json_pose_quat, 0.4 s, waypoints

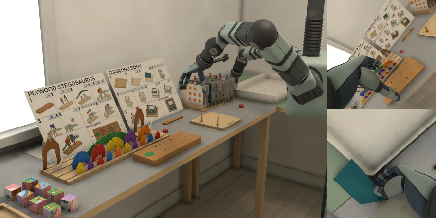R 475 -730 57, 78 -39 -48, -43 21 -88, 14, tips 13 26 104, 20 52 105, 5 53 105, -8 34 56. L 483 131 265, 1 0 -100, -91 41 -1, 81, tips 13 10 103, 18 -89 104, 3 -89 105, -11 -90 102. Base. Camera 144 1756 694, 26 -92 -30, -96 -27 0
{"right": {"position": [0.475, -0.730, 0.057], "rotation": [0.266, -0.454, 0.731, -0.434], "gripper": 0.014, "thumb": [0.013, 0.026, 0.104], "index": [0.020, 0.052, 0.105], "middle": [0.005, 0.053, 0.105], "ring": [-0.008, 0.034, 0.056]}, "left": {"position": [0.483, 0.131, 0.265], "rotation": [0.003, -0.541, 0.841, -0.001], "gripper": 0.081, "thumb": [0.013, 0.010, 0.103], "index": [0.018, -0.089, 0.104], "middle": [0.003, -0.089, 0.105], "ring": [-0.011, -0.090, 0.102]}, "base": [0.000, 0.000, 0.000]}

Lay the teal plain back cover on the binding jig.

{"right": {"position": [0.485, -0.736, 0.051], "thumb": [0.013, 0.025, 0.104], "index": [0.020, 0.053, 0.105], "middle": [0.006, 0.053, 0.105]}, "left": {"rotation": [0.003, -0.541, 0.841, -0.002]}}
